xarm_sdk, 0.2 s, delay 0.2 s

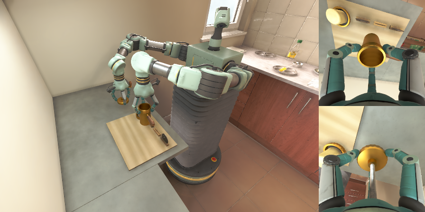R 538 -218 94, 0 0 -100, -11 -99 0, 68, tips 0 -41 146, 37 22 146, -36 21 146. L 512 48 194, 0 0 -100, -68 74 0, 58, tips 0 36 146, 32 -18 146, -32 -19 145. Base. Camera 770 580 668, -43 -66 -61, -85 53 2
right.set_servo_cartesian([537.6, -217.8, 94.3, -179.8, 0.3, -6.1])
right.set_gripper_position(406)
right.move_thumb(0.0, -40.9, 146.1)
right.move_index(37.2, 21.6, 146.2)
right.move_middle(-36.3, 21.0, 146.0)
left.set_servo_cartesian([512.1, 48.2, 194.3, 179.7, 0.0, -137.3])
left.set_gripper_position(347)
left.move_thumb(0.0, 36.4, 145.6)
left.move_index(32.4, -18.4, 145.5)
left.move_middle(-32.5, -18.5, 145.5)
base.move(0.0, 0.0, 0.0)

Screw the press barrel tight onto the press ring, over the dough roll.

right.set_servo_cartesian([529.0, -298.0, 94.9, -179.6, 0.2, 52.1])
right.set_gripper_position(318)
right.move_thumb(0.0, -6.7, 132.9)
right.move_index(-5.0, -3.7, 123.5)
right.move_middle(5.7, -3.6, 123.4)
left.set_servo_cartesian([474.3, -72.0, 209.8, 179.8, -0.2, -133.8])
left.set_gripper_position(259)
left.move_thumb(0.0, 4.6, 132.2)
left.move_index(-7.4, 4.9, 122.5)
left.move_middle(7.5, 7.4, 119.4)
base.move(0.0, 0.1, 0.0)
